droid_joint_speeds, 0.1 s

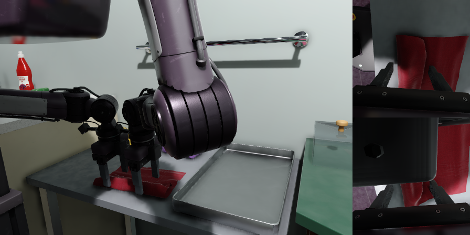R joints -9 18 -40 103 -22 -79 -24, 300 -50 754, 8 0 -100, 100 -1 8, 76. L joints -11 18 -39 104 -18 -79 -30, 299 61 753, 9 0 -100, 100 -1 9, 74. Torso joints 811. Base. Camera -257 -432 1104, 86 44 -25, 44 -90 -4

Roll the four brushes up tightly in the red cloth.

[0.15, 0.19, -0.31, -0.02, 0.20, 0.14, 0.13, 0.33, 0.11, 0.19, -0.27, -0.02, 0.17, 0.17, 0.13, 0.33, 0.000, 0.000, 0.000, 0.00]
